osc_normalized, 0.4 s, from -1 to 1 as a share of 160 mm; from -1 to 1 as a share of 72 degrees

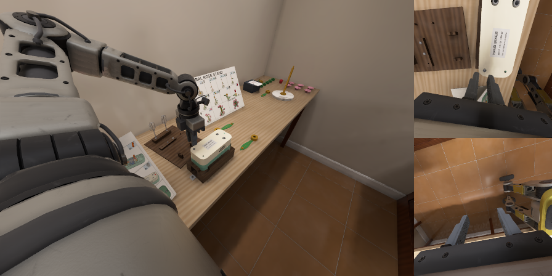R 328 -201 345, 0 0 -100, -100 0 0, 60. L 334 376 184, 1 0 -100, -13 -99 0, 18. Base. Head 45 42. Camera 99 59 550, 52 53 -67, 71 -71 0

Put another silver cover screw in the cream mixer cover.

[0.000, 0.000, 0.000, 0.000, 0.000, 0.000, -0.09, 0.000, 0.357, -0.103, 0.002, -0.001, 0.488, 0.53, 0.000, 0.000, 0.000, 0.000, 0.000]
